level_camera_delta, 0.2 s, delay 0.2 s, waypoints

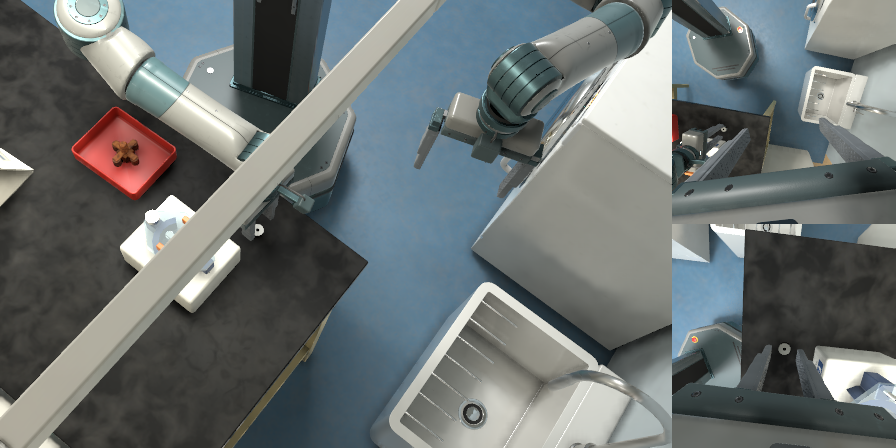R 12 1232 508, 0 100 0, -63 0 -78, 46. L 324 947 491, 0 100 0, 95 0 -31, 128. Camera 1282, 12 92 38, 99 -13 0

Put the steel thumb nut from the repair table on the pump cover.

R500528500500501500492 L500500500501500500500
